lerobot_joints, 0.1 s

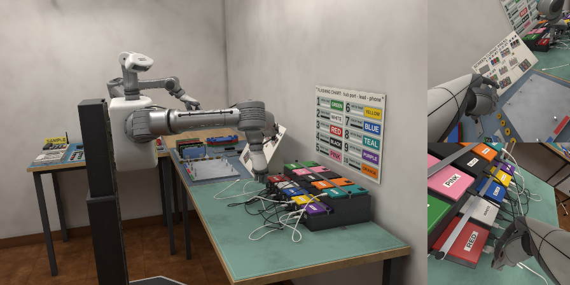R joints 86 46 -93 93 -92 81 -15, 584 -124 67, 13 39 -91, -15 -90 -41, 0, tips 19 44 123, 20 58 124, 7 48 70, -11 45 63. L joints 106 130 -100 131 -80 55 -173, 379 409 281, 0 0 -100, -97 24 0, 0, tips 27 -86 102, 31 -119 131, 6 -43 70, -10 -41 63. Torso joints 709. Base. Camera 37 -1549 633, 22 95 -24, 97 -24 -5
{"right_j1.pos": 86.1, "right_j2.pos": 46.3, "right_j3.pos": -93.3, "right_j4.pos": 92.6, "right_j5.pos": -92.4, "right_j6.pos": 81.2, "right_j7.pos": -14.9, "right_grip.pos": 0, "right_thumb_x.pos": 18.6, "right_thumb_y.pos": 44.5, "right_thumb_z.pos": 122.9, "right_index_x.pos": 19.9, "right_index_y.pos": 58.4, "right_index_z.pos": 124.3, "right_middle_x.pos": 7.1, "right_middle_y.pos": 47.9, "right_middle_z.pos": 70.2, "right_ring_x.pos": -10.7, "right_ring_y.pos": 45.2, "right_ring_z.pos": 62.9, "left_j1.pos": 106.4, "left_j2.pos": 130.5, "left_j3.pos": -100.4, "left_j4.pos": 130.7, "left_j5.pos": -79.6, "left_j6.pos": 55.4, "left_j7.pos": -173.1, "left_grip.pos": 0, "left_thumb_x.pos": 27.3, "left_thumb_y.pos": -85.7, "left_thumb_z.pos": 101.8, "left_index_x.pos": 31.4, "left_index_y.pos": -118.7, "left_index_z.pos": 130.8, "left_middle_x.pos": 5.5, "left_middle_y.pos": -43.5, "left_middle_z.pos": 70.4, "left_ring_x.pos": -10.5, "left_ring_y.pos": -40.9, "left_ring_z.pos": 63.2, "t1.pos": 709.1, "forward.pos": 0.0, "left.pos": 0.0, "turn_left.pos": 0.0}

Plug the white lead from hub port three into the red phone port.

{"right_j1.pos": 86.1, "right_j2.pos": 46.1, "right_j3.pos": -93.7, "right_j4.pos": 92.0, "right_j5.pos": -92.4, "right_j6.pos": 80.8, "right_j7.pos": -15.2, "right_grip.pos": 0, "right_thumb_x.pos": 19.5, "right_thumb_y.pos": 50.1, "right_thumb_z.pos": 120.7, "right_index_x.pos": 20.9, "right_index_y.pos": 52.4, "right_index_z.pos": 121.2, "right_middle_x.pos": 7.1, "right_middle_y.pos": 47.9, "right_middle_z.pos": 70.1, "right_ring_x.pos": -10.7, "right_ring_y.pos": 46.2, "right_ring_z.pos": 62.0, "left_j1.pos": 106.3, "left_j2.pos": 130.4, "left_j3.pos": -100.7, "left_j4.pos": 130.9, "left_j5.pos": -79.9, "left_j6.pos": 55.0, "left_j7.pos": -173.0, "left_grip.pos": 0, "left_thumb_x.pos": 27.3, "left_thumb_y.pos": -85.2, "left_thumb_z.pos": 102.5, "left_index_x.pos": 31.4, "left_index_y.pos": -118.6, "left_index_z.pos": 130.8, "left_middle_x.pos": 6.3, "left_middle_y.pos": -43.3, "left_middle_z.pos": 69.0, "left_ring_x.pos": -10.5, "left_ring_y.pos": -40.9, "left_ring_z.pos": 63.1, "t1.pos": 711.9, "forward.pos": 0.2, "left.pos": 0.0, "turn_left.pos": 0.0}
